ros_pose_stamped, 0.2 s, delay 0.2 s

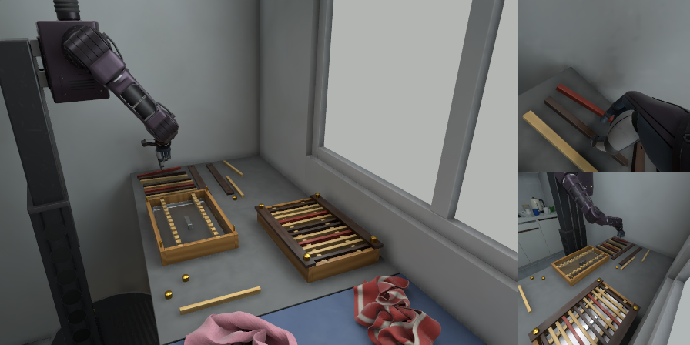R 322 205 46, -2 -10 -99, 16 98 -11, 14, tips 13 21 105, 12 58 105, 6 37 63, -8 34 55, -18 33 50. Base. Camera -58 -1254 614, 47 79 -38, 86 -51 -1
pose: {position: {x: 0.3217, y: 0.2052, z: 0.0462}, orientation: {x: -0.080, y: -0.995, z: 0.053, w: 0.004}}
gripper: {position: 0.0140}
thumb: {thumb_x: 0.0128, thumb_y: 0.0206, thumb_z: 0.1047}
index: {index_x: 0.0124, index_y: 0.0578, index_z: 0.1051}
middle: {middle_x: 0.0055, middle_y: 0.0366, middle_z: 0.0626}
ring: {ring_x: -0.0081, ring_y: 0.0341, ring_z: 0.0550}
little: {little_x: -0.0181, little_y: 0.0327, little_z: 0.0504}
base: {forward: 0.0000, left: 0.0000, turn_left: 0.000}

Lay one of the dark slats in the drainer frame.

pose: {position: {x: 0.3203, y: 0.2041, z: 0.0461}, orientation: {x: -0.080, y: -0.995, z: 0.053, w: 0.005}}
gripper: {position: 0.0141}
thumb: {thumb_x: 0.0127, thumb_y: 0.0203, thumb_z: 0.1041}
index: {index_x: 0.0122, index_y: 0.0580, index_z: 0.1052}
middle: {middle_x: 0.0055, middle_y: 0.0365, middle_z: 0.0626}
little: {little_x: -0.0180, little_y: 0.0327, little_z: 0.0505}
base: {forward: 0.0000, left: 0.0001, turn_left: 0.000}
